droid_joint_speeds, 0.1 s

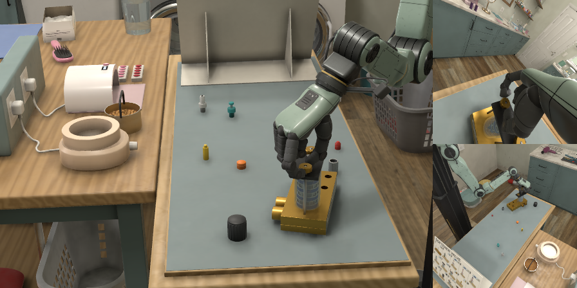R joints -40 14 105 -18 -86 25, 545 325 143, 0 -2 -100, 99 17 0, 10, tips 10 35 129, 37 74 131, 8 54 84, -14 50 75. Torso joints 793. Base. Camera 1059 1447 808, -26 -86 -44, -95 31 -3

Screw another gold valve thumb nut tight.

[0.00, 0.00, 0.00, 0.00, 0.00, 0.00, 0.99, 0.026, 0.036, -0.005, -0.021, -0.030, -0.010, 0.000, 0.000, 0.000, 0.000, 0.000, 0.000, 0.000, 0.000, 0.000, 0.00]
